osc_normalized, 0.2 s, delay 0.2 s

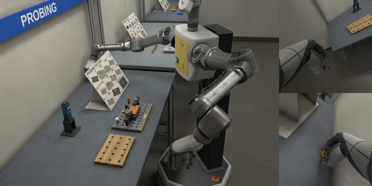R 658 -595 18, 8 -7 -99, 65 76 0, 29, tips 15 28 134, 25 73 135, 7 73 135, -11 44 71. L 442 798 264, 0 0 -100, -96 27 0, 33, tips 15 -26 134, 25 -75 136, 7 -75 135, -11 -44 71. Base. Camera 745 1514 1000, -19 -85 -48, -97 25 -5

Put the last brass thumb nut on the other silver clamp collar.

[0.000, 0.000, 0.000, 0.000, 0.000, 0.000, 0.87, -0.003, 0.011, 0.000, 0.001, 0.000, -0.005, 0.000, 0.001, -0.006, 0.000, 0.000, 0.000, 0.000, 0.000, 0.000, 0.000, 0.000, 0.000, 0.37, 0.000, 0.000, 0.000, 0.000, 0.000, 0.000, 0.000, 0.000, 0.000, 0.000, 0.000, 0.000, 0.000, 0.000, 0.000]
